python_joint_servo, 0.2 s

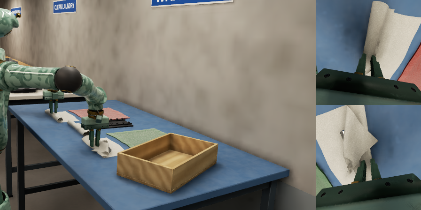R joints 110 57 -119 110 -115 82 -61, 466 -294 20, -1 0 -100, -100 0 1, 14. L joints 76 62 -73 113 112 -108 -7, 459 304 37, 1 0 -100, 100 -1 1, 14. Torso joints 259. Base. Camera -100 -1630 496, 54 82 -20, 84 -54 6
right.servo_j([1.925, 0.990, -2.069, 1.919, -2.012, 1.426, -1.068])
right.gripper.move(0.014)
left.servo_j([1.333, 1.086, -1.276, 1.973, 1.953, -1.887, -0.114])
left.gripper.move(0.014)
torso.move(0.259)
base.move(0.000, 0.000, 0.000)

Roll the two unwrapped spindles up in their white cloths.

right.servo_j([1.912, 0.970, -2.064, 1.881, -2.002, 1.417, -1.083])
left.servo_j([1.332, 1.064, -1.274, 1.934, 1.947, -1.884, -0.134])
